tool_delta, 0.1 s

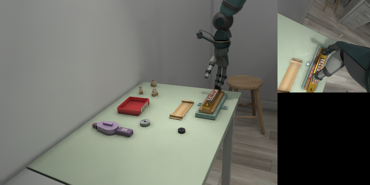R 272 376 962, -46 80 -39, 60 60 52, 84, tips 15 -3 124, 21 95 125, 5 97 125. Base. Camera 473, -4 39 92, 100 10 0

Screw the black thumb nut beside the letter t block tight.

R517507502500534547507t500500500i502513497m499502500
